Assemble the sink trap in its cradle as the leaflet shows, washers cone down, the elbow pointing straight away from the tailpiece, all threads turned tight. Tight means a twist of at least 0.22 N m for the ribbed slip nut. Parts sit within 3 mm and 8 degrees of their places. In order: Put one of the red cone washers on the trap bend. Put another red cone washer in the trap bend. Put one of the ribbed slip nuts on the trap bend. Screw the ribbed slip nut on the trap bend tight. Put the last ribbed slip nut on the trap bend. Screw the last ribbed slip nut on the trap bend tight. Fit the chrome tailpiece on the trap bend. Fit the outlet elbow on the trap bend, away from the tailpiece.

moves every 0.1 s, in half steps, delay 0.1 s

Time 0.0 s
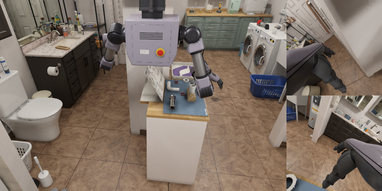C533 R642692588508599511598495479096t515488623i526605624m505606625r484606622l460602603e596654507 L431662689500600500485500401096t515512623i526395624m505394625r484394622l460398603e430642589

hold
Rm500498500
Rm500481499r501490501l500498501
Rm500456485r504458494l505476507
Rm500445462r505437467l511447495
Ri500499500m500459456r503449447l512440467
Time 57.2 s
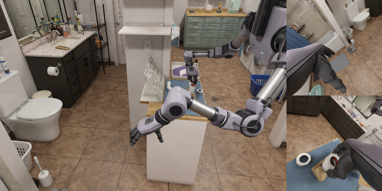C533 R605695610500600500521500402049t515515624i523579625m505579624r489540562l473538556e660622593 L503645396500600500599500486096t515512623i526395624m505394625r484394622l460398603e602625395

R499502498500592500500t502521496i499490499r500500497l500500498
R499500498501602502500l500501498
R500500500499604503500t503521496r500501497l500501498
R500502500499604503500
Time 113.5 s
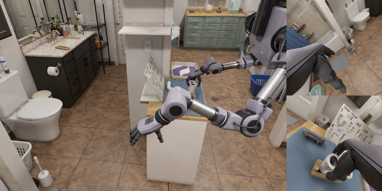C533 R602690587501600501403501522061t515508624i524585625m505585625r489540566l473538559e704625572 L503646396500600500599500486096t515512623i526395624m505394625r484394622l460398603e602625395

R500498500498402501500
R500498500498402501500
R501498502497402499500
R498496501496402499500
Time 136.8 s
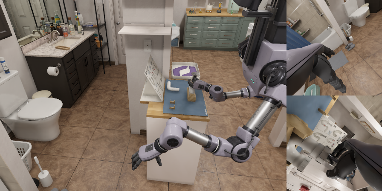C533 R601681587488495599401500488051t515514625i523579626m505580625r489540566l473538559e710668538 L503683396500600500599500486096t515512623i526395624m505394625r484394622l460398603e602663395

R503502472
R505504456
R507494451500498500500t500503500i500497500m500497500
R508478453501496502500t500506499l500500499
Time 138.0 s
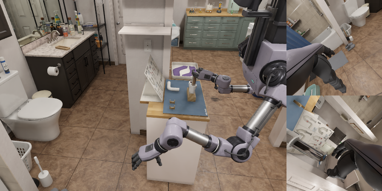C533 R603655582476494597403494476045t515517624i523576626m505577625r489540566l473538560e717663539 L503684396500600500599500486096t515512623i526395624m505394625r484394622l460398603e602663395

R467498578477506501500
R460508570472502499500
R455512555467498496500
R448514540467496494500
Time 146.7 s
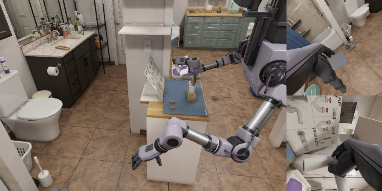C533 R578671656492546588406468508024t516526624i522565626m505565625r488543556l472540551e685640607 L503684396500600500599500486096t515512623i526395624m505394625r484394622l460398603e602663395

R534492500523488518500
R534496500521484518500
R533498498519480519500
R534500489517476520500
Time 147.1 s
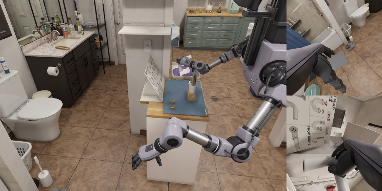C533 R586669655476527593412453490024t516526624i522565626m505565625r488543556l472540551e689623614 L503683396500600500599500486096t515512623i526395624m505394625r484394622l460398603e602663395

R536502480515474520500
R536504467511472520500t502531488
R533504458508470518500
R528502451506468517500
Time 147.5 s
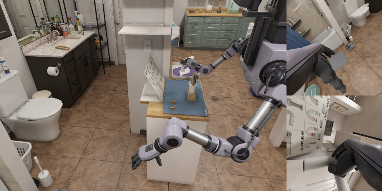C533 R592669648453513587424443468024t515526624i522565625m505565625r488543556l472540551e690618615 L503684396500600500599500486096t515512623i526395624m505394625r484394622l460398603e602663395

R526500445504468518500
R524500444501466516500
R523500446500466513500
R521500449499466511500
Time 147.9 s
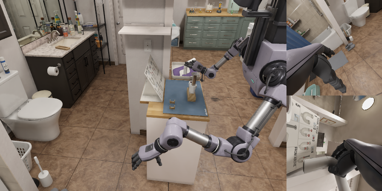C533 R596669637434505575440436451024t515526624i522565625m505565625r488543556l472540551e692618614 L503683396500600500599500486096t515512623i526395624m505394625r484394622l460398603e602663395

R520500451499464511500
R520500451499464509500
R520500451498464507500
R519502456499464504500
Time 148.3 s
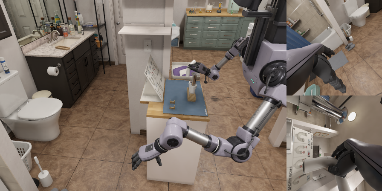C533 R601669624416500554460432438024t515526624i522565625m505565625r488543556l472540551e692617614 L503684396500600500599500486096t515512623i526395624m505394625r484394622l460398603e602663395

R518504458498462501500
R517504463499464496500
R514504472500468494500
R510506480501476496500
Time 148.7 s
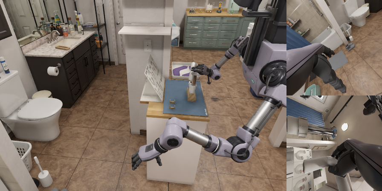C533 R605670614404501528479431430024t515526624i522565625m505565625r488543556l472540551e691615615 L503684396500600500599500486096t515512623i526395624m505394625r484394622l460398603e602663395

R508504487501484496500
R504502492
hold
hold
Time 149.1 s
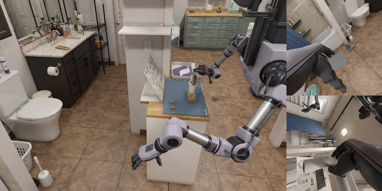C533 R606671610401504515486432428024t515526624i522565625m505565625r488543556l472540551e689613617 L503683396500600500599500486096t515512623i526395624m505394625r484394622l460398603e602663395

hold
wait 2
R501500502
R499502503
R499506504
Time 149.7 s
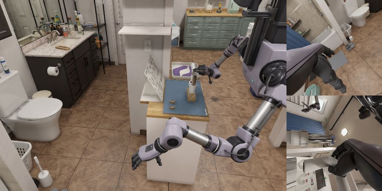C533 R606671610401504516486432428024t515526624i522565625m505565625r488543556l472540551e689613617 L503683396500600500599500486096t515512623i526395624m505394625r484394622l460398603e602663395

R499508504
R501508502
R501510502
R501512502
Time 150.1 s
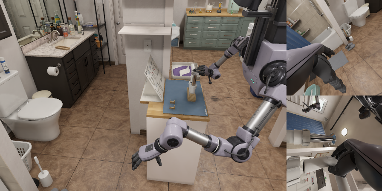C533 R606673611401504516486432428024t515526624i522565625m505565625r488543556l472540551e690615615 L503684396500600500599500486096t515512623i526395624m505394625r484394622l460398603e602663395

R500514500
R500518500
R500522500502500499500
R500524500
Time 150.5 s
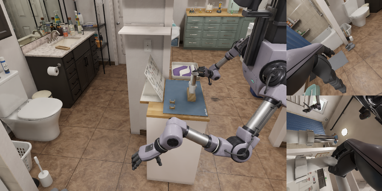C533 R606676611401504516486432428024t515526624i522565625m505565625r488543556l472540551e693620613 L503683396500600500599500486096t515512623i526395624m505394625r484394622l460398603e602663395

R500526500502500499500
R500522500
R501518502498500501500
R500516506496500499500
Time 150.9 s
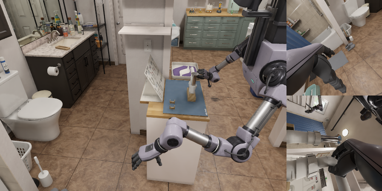C533 R606681611401504516486433427024t515526624i522565625m505565625r488543556l472540551e695627609 L503683396500600500599500486096t515512623i526395624m505394625r484394622l460398603e602663395

R500514506494500500500
R499508504494500500500
R501504504
hold
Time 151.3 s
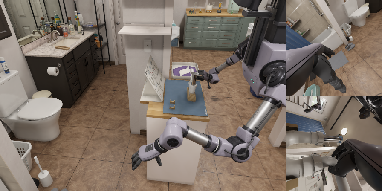C533 R606684612401504515486430430024t515526624i522565625m505565625r488543556l472540551e696632607 L503683396500600500599500486096t515512623i526395624m505394625r484394622l460398603e602663395

hold
hold
R500500500t501516496i499491498m500493498
Rt501500500i500500501m500499500
Rt500499500i500501500m500501500
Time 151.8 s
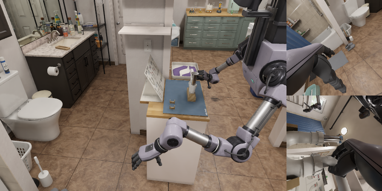C533 R606685612401504515486430430025t515525624i522566626m505566625r488543556l472540551e696632607 L503684396500600500599500486096t515512623i526395624m505394625r484394622l460398603e602663395

hold
Rt500500499i500501499m500501499
Rm500501500
Rt500496500i500505500m500505500
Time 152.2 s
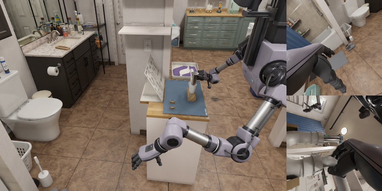C533 R606685612401504515486430430030t515523624i522567625m505567625r488543556l472540551e696632607 L503684396500600500599500486096t515512623i526395624m505394625r484394622l460398603e602663395

Rt500493500i501508500m500508500r500498504l500499504
Rt500491500i501510500m500510500r500499505l501498505
Rt500495500r500499505l501498506
Rr500499505l500499504
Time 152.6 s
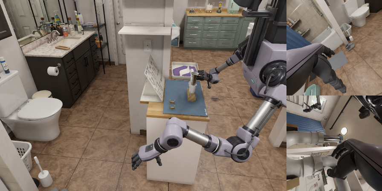C533 R606685612401504515486430430046t515516624i523576626m505576625r488542560l473538555e696632607 L503683396500600500599500486096t515512623i526395624m505394625r484394622l460398603e602663395

Rr500499505l500500503
R504500499r500499504
R512500498l500500501
R524500496
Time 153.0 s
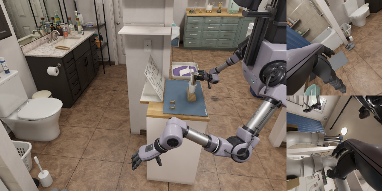C533 R607685612401504515486430430049t515515624i523578625m505578625r489541565l473538559e696632607 L503683396500600500599500486096t515512623i526395624m505394625r484394622l460398603e602663395

R538498494
R550498492
R558498492
R562496490
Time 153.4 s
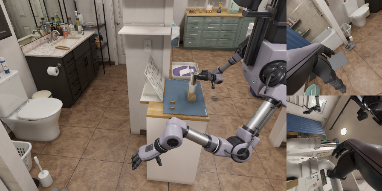C533 R616684611401504516486430430049t515515624i523578625m505578625r489540566l473538559e699628607 L503684396500600500599500486096t515512623i526395624m505394625r484394622l460398603e602663395

R566494489
R556496492
R541498495
R522498497
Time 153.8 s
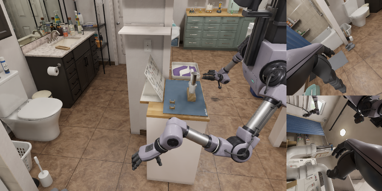C533 R629683609401505516486430430049t515515624i523578625m505578625r489540566l473538559e703623608 L503684396500600500599500486096t515512623i526395624m505394625r484394622l460398603e602663395

hold
hold
hold
hold
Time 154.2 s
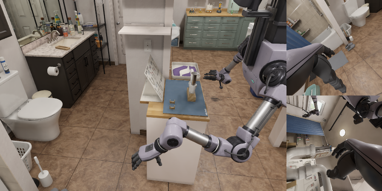C533 R631683608401504515486430430049t515515624i523578625m505578625r489540566l473538559e703623607 L503683396500600500599500486096t515512623i526395624m505394625r484394622l460398603e602663395

hold
hold
hold
hold
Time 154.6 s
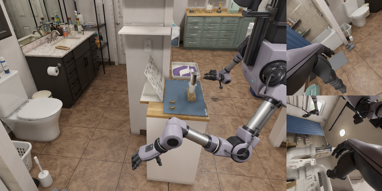C533 R631683608401504515486430430049t515515624i523578625m505578625r489540566l473538559e703623607 L503684396500600500599500486096t515512623i526395624m505394625r484394622l460398603e602663395

hold
hold
hold
hold
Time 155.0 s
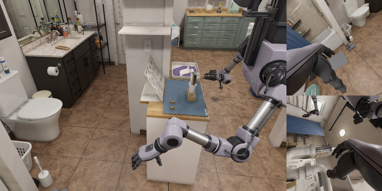C533 R631683608401504515486430430049t515515624i523578625m505578625r489540566l473538559e703623607 L503684396500600500599500486096t515512623i526395624m505394625r484394622l460398603e602663395

done
